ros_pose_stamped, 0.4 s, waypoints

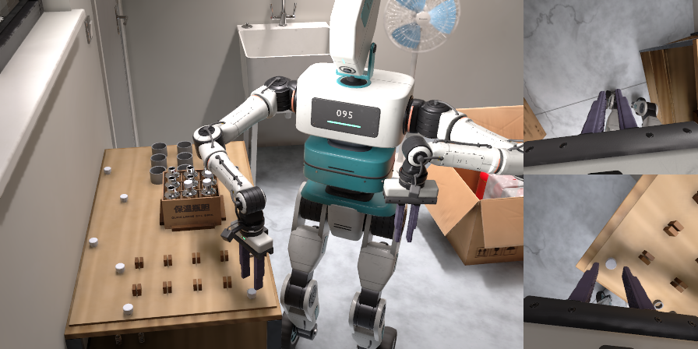R 540 -125 78, 0 0 -100, -50 -87 0, 48. L 363 239 206, 0 0 -100, 36 -93 0, 20. Base. Camera 1655 373 1145, -79 -33 -51, -39 92 0
right_pose: {position: {x: 0.5396, y: -0.1249, z: 0.0777}, orientation: {x: -0.966, y: 0.257, z: 0.001, w: 0.000}}
right_gripper: {position: 0.0484}
left_pose: {position: {x: 0.3628, y: 0.2387, z: 0.2064}, orientation: {x: 0.983, y: 0.181, z: 0.000, w: 0.001}}
left_gripper: {position: 0.0198}
base: {forward: 0.0000, left: 0.0000, turn_left: 0.000}

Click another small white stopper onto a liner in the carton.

right_pose: {position: {x: 0.5398, y: -0.1256, z: 0.0319}, orientation: {x: -0.966, y: 0.257, z: 0.002, w: 0.001}}
left_pose: {position: {x: 0.3629, y: 0.2386, z: 0.2062}, orientation: {x: 0.983, y: 0.181, z: 0.000, w: 0.001}}
